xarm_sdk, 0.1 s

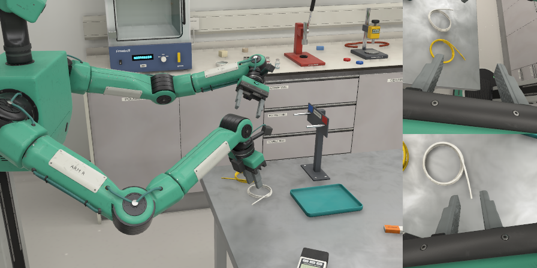R 738 -88 961, 29 22 -93, 61 -79 0, 28. L 745 219 1083, -24 -81 -53, -90 -3 44, 72. Camera 585 -1382 1651, 0 93 -38, 100 0 -2
right.set_servo_cartesian([737.8, -88.0, 961.5, 179.9, -21.5, 37.8])
right.set_gripper_position(219)
left.set_servo_cartesian([745.1, 218.9, 1083.3, 140.3, -46.2, -57.5])
left.set_gripper_position(556)

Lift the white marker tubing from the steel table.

right.set_servo_cartesian([739.1, -87.0, 955.9, 179.9, -21.4, 38.0])
left.set_servo_cartesian([745.4, 219.1, 1082.9, 140.3, -46.2, -57.4])
